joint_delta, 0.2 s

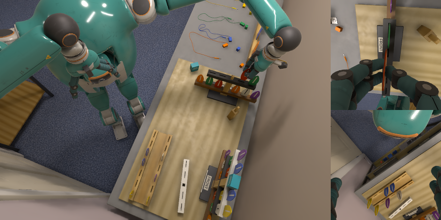R joints 124 45 -60 118 124 -97 4, 263 -16 381, 0 0 -100, -19 98 0, 126, tips 0 -75 146, 12 74 147, -12 74 147. L joints 68 101 -56 84 -72 99 -42, 376 543 239, -17 -8 -98, 71 -70 -6, 0, tips 0 5 146, 12 -9 146, -12 -8 147. Torso joints 468. Base. Camera 664 57 985, -34 15 -93, 41 91 -1

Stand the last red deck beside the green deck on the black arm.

L495498499499508495482500t500486493i500509496m500512495
